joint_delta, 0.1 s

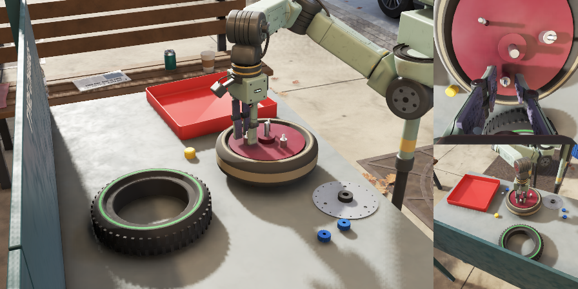R joints 60 114 -75 106 -62 97 39, 666 -7 988, 0 0 -100, -20 98 0, 28. Torso joints 599. Camera 1036 962 1547, -25 -83 -49, -95 31 -4

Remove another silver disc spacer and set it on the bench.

R502496496507495494502500
